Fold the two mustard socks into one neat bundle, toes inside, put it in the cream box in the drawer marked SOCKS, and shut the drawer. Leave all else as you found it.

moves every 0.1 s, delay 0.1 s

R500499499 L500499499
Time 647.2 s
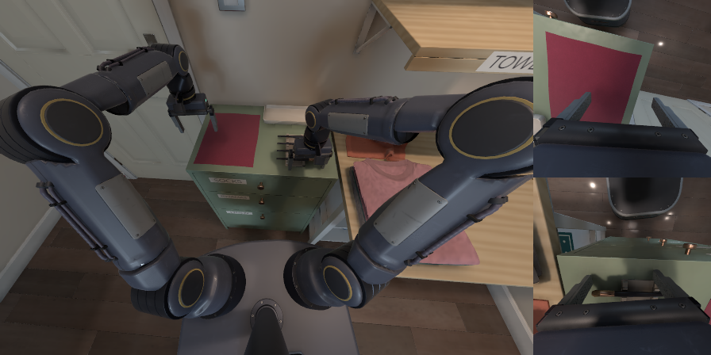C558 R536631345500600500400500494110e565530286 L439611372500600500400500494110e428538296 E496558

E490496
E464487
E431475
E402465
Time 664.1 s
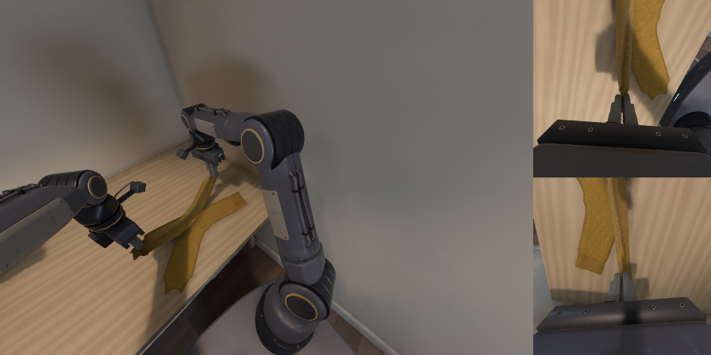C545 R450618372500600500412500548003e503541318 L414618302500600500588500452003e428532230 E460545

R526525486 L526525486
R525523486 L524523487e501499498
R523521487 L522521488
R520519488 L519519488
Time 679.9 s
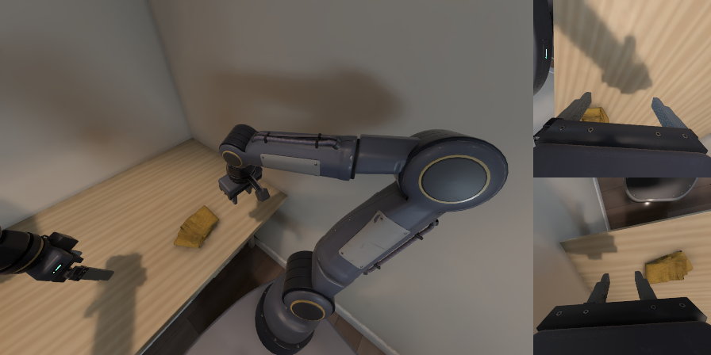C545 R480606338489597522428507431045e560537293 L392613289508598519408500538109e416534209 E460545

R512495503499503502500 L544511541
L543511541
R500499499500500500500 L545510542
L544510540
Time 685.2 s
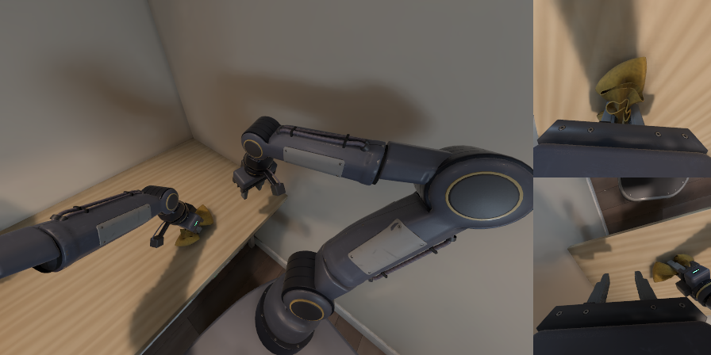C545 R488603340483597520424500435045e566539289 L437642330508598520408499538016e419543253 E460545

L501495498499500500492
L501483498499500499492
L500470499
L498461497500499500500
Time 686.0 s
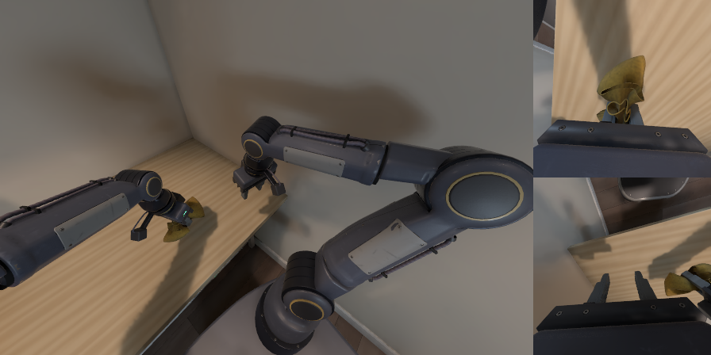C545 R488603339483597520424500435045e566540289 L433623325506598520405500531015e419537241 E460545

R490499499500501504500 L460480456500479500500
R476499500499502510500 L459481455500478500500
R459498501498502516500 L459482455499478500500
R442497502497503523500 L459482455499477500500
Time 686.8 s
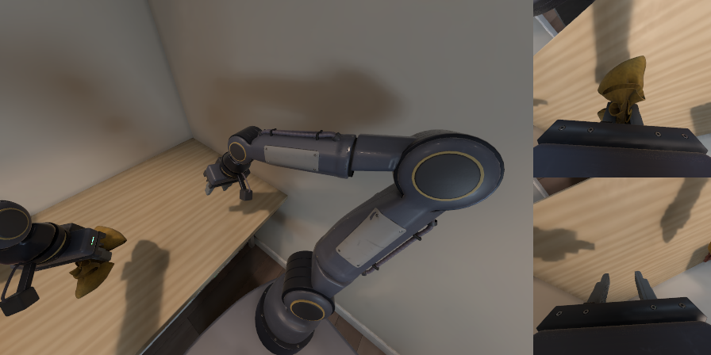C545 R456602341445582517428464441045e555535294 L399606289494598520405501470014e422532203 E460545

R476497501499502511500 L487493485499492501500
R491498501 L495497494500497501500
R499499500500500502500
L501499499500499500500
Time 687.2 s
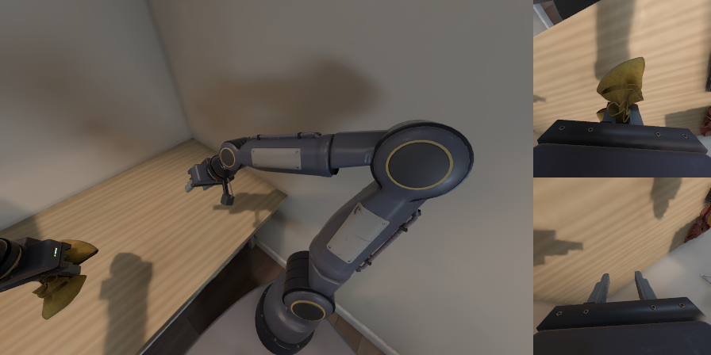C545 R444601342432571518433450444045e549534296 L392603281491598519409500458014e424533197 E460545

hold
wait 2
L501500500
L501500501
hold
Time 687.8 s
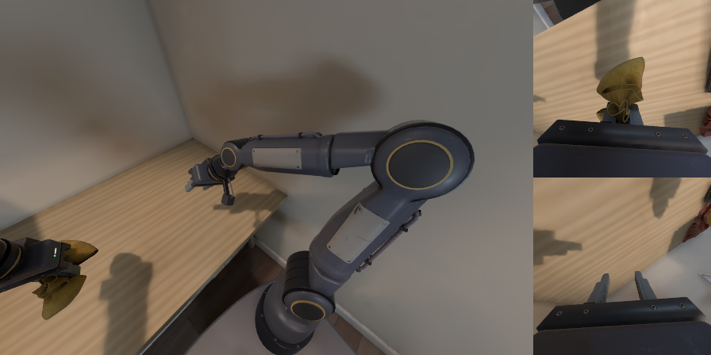C545 R444601342431571517434450444045e549534296 L392603281491598519409500458014e424533197 E460545

hold
L501499499
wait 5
B500501500
B499504500
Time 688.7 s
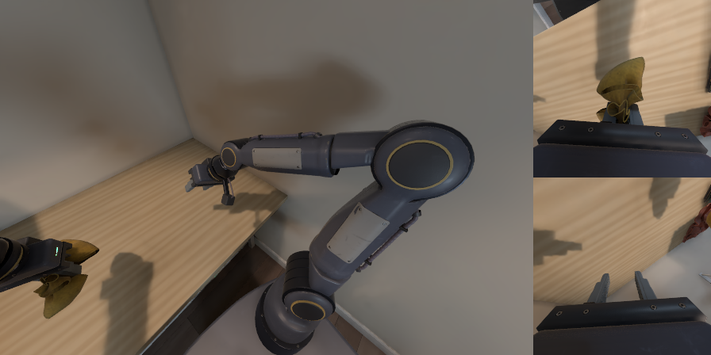C545 R444601342431571517434450444045e549534296 L392603281491598519409500458014e424533198 E460545

R501499499 B498509501
B497514502
B496518502
B495522502
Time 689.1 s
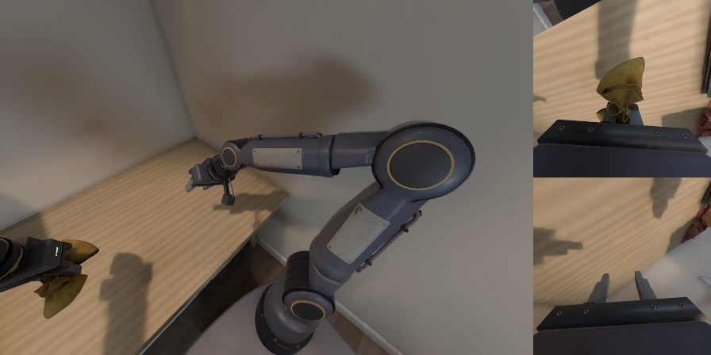C545 R445601342431571517434450444045e550534297 L392603281491598519409500458014e424533198 E460545

B494526502
B494531503
B493534504
R500500499 B492539504
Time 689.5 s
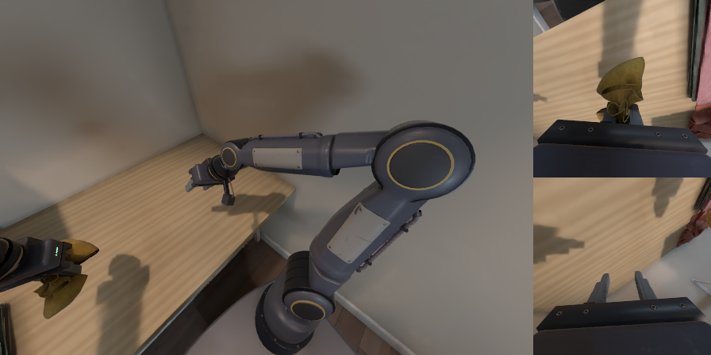C545 R444601342431571517434450444045e550534296 L392603281491598519409500458014e424533197 E460545

B490543504
B490545505
B489549505
B489552505
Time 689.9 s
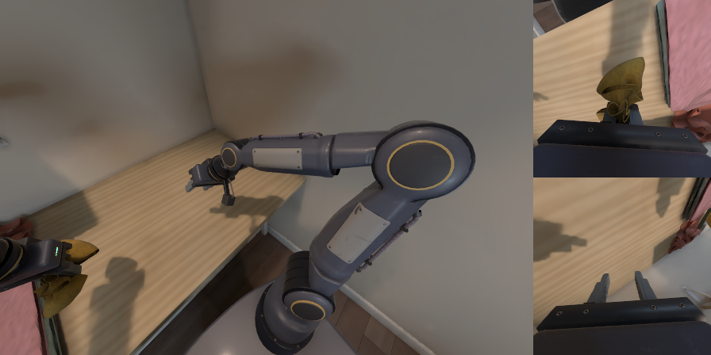C545 R445601342431571517434450444045e550534296 L392603281491598519409500458014e424533197 E460545

B488555506
B487558506
B486561506
B486563507
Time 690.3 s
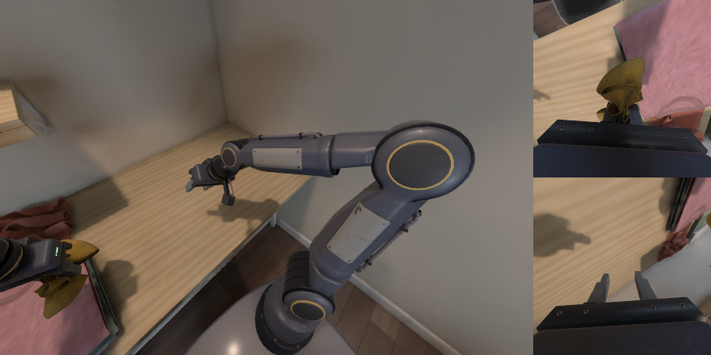C545 R445601342431571517434450444045e550534296 L392603281491598519409500458014e424533197 E460545

B486565507
B486567507
B485570507
B484572507
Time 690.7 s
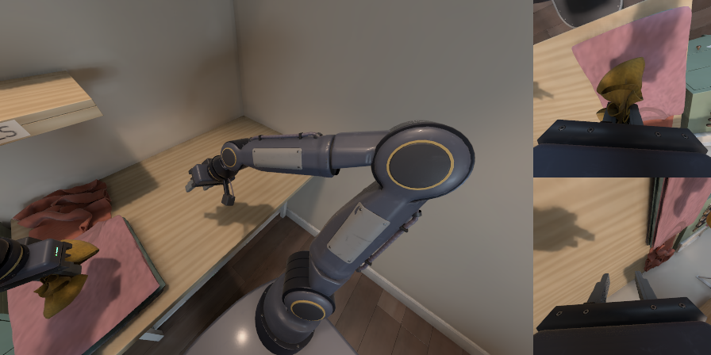C545 R444601342431571517434450444045e550534296 L392603281491598519409500458014e424533197 E460545

B484572507
B484572508
B483574508
B484573507
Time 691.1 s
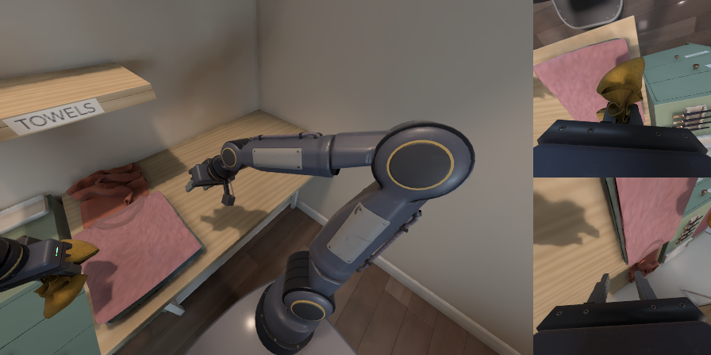C545 R444601342431571517434450444045e549534296 L392603281491598519409500458014e424533197 E460545

B484575507
B484575508
B483573508
B483574508
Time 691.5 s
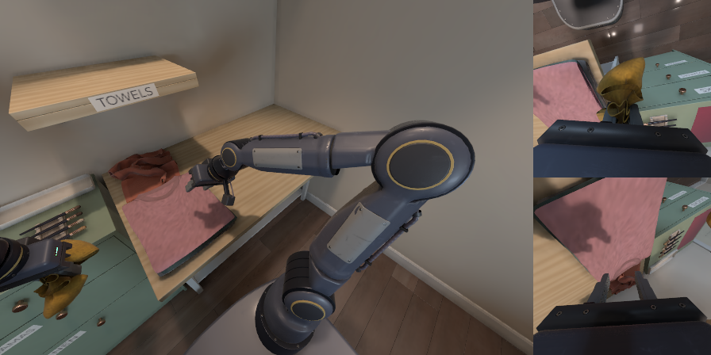C545 R444601342431571517434450444045e552534299 L392603281491598519409500458014e426533201 E460545

B484572507
B485571507
B485569507
B485567507
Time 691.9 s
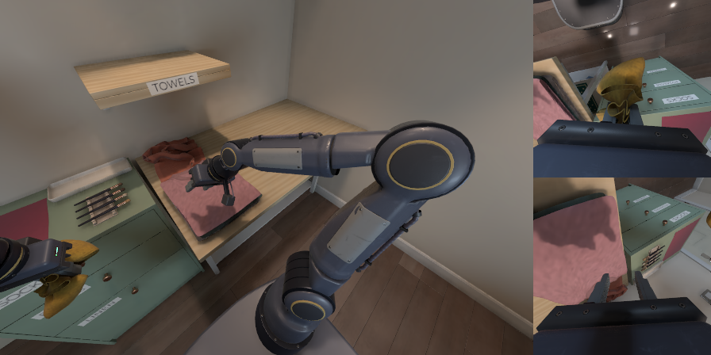C545 R445601342431571517434450444045e550534296 L392603281491598519409500458014e424533198 E460545

B485566507
B486563507
B487561506
B488558506
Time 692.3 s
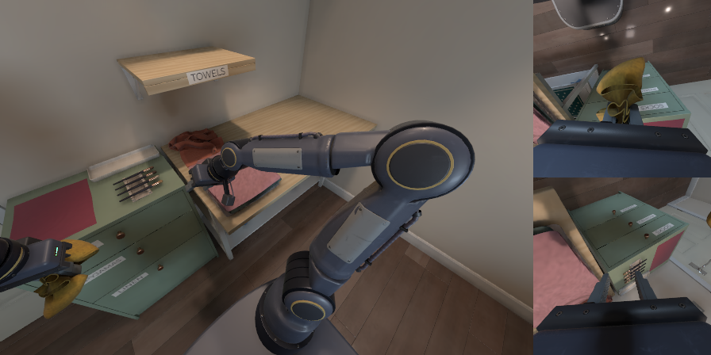C545 R445601342431571517434450444045e552534299 L392603281491598519409500458014e426533200 E460545

B488555506
B488553505
B489550505
B490547505
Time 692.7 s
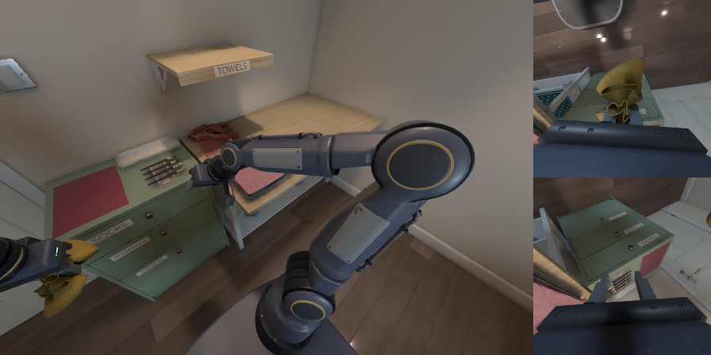C545 R445601342432571517434450444045e550534296 L392603281491598519409500458014e424533198 E460545

B491544505
B491539504
B492535503
B493531503
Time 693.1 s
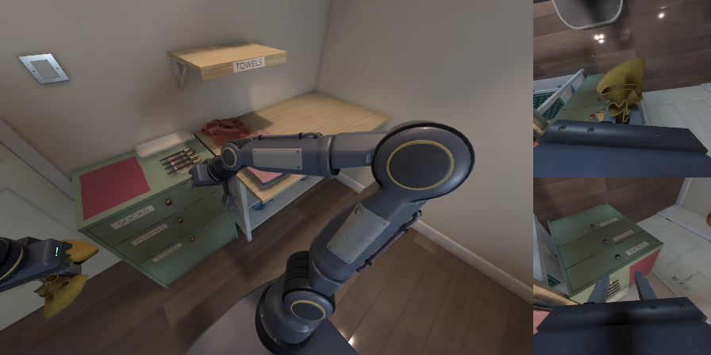C545 R445601342432571517434450444045e551534298 L393603281491598519409500458014e425533199 E460545

B494527503
B495522502
B496518502
B497514501
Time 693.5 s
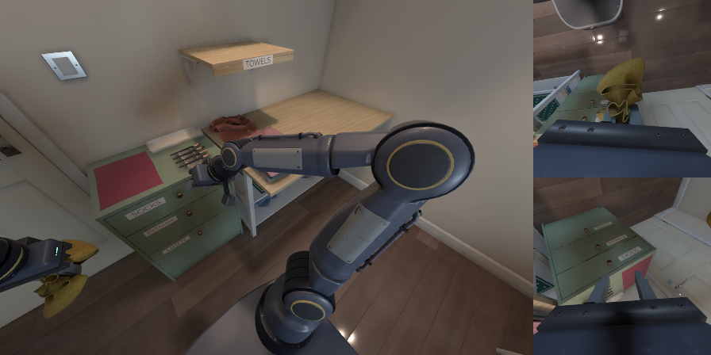C545 R445601342431571517434450444045e550534297 L392603281491598519409500458014e425533199 E460545

B498510501
hold
hold
hold
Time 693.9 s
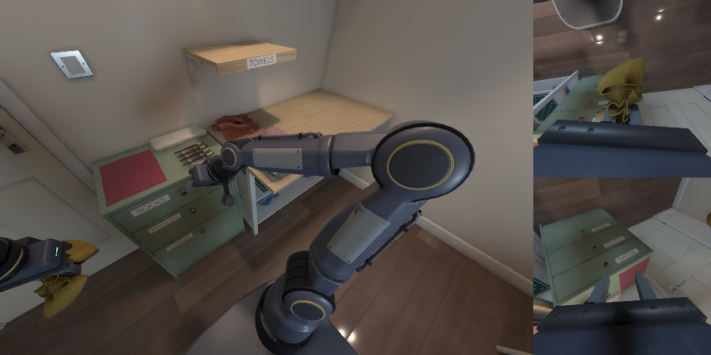C545 R445601342432571517434450444045e550534297 L392603281491598519409500458014e424533198 E460545

hold
hold
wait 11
R495508506500500500515
R488517514
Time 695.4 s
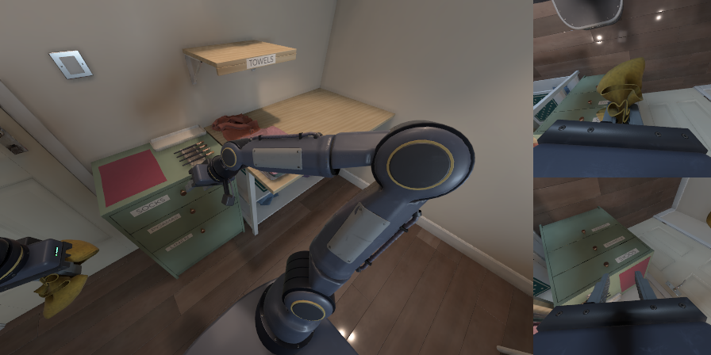C545 R445601342431571517434450444045e550534296 L392603281491598519409500458014e424533198 E460545

R480527522
R475534528
R472540532
R472541533501501500500
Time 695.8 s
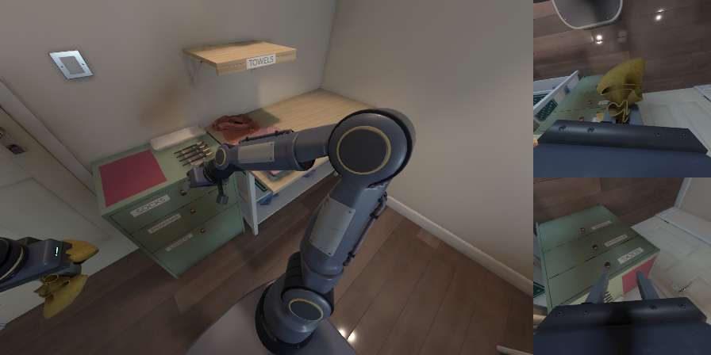C545 R437612351432571517434450444057e533532303 L392603281491598519409500458014e424533198 E460545

R472541533
R471539532
R471539533
R471538532
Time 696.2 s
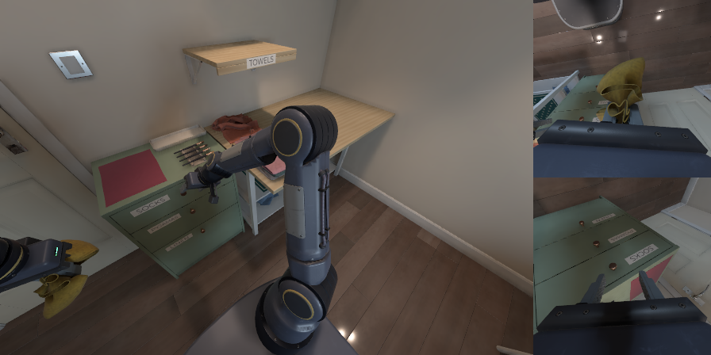C545 R426628363432571518433450445060e514539320 L392603281491598519409500458014e424533197 E460545

R473535528
R474533524500501500500
R476526518
R478520513
